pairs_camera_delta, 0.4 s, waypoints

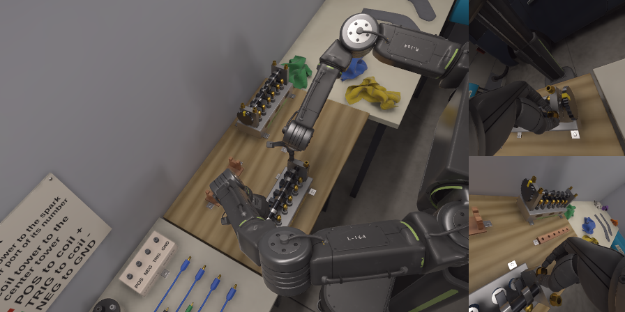R 188 -1 1117, 8 71 70, 13 -70 70, 6, tips 12 26 104, 14 51 105, 6 38 53, -8 36 47, -18 36 43. L 59 190 1007, -10 53 84, -99 -11 -6, 6, tips 15 -25 105, 13 -50 105, 6 -38 53, -9 -36 47, -19 -35 43. Base. Camera 1108, -10 -55 -83

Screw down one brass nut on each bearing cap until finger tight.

R: position x=-2 y=+0 z=-1 rotation rx=-5.0 ry=-27.5 rz=-42.3 grip=+8 thumb thumb_x=+1 thumb_y=-7 thumb_z=+0 index index_x=-1 index_y=+5 index_z=+0 middle middle_x=+0 middle_y=-1 middle_z=+6 ring ring_x=+0 ring_y=-1 ring_z=+5 little little_x=+1 little_y=-3 little_z=+4 | L: position x=-1 y=-1 z=+1 rotation rx=-5.3 ry=-27.5 rz=-41.5 grip=+10 thumb thumb_x=-1 thumb_y=+5 thumb_z=+0 index index_x=-1 index_y=-9 index_z=-1 middle middle_x=+0 middle_y=+1 middle_z=+6 ring ring_x=+0 ring_y=+2 ring_z=+5 little little_x=+1 little_y=+2 little_z=+4
